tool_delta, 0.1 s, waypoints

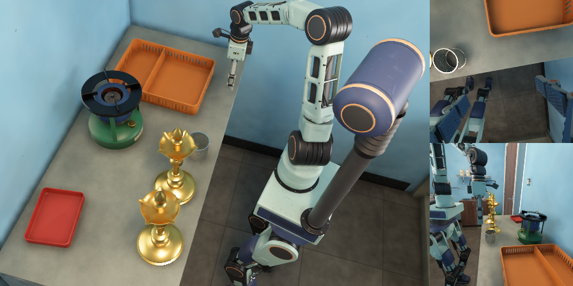R 182 1134 1118, 0 100 0, 16 0 99, 120. Base. Camera 1417, 8 81 58, 99 -10 0

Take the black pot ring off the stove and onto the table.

R540481499499501482493 B500500500
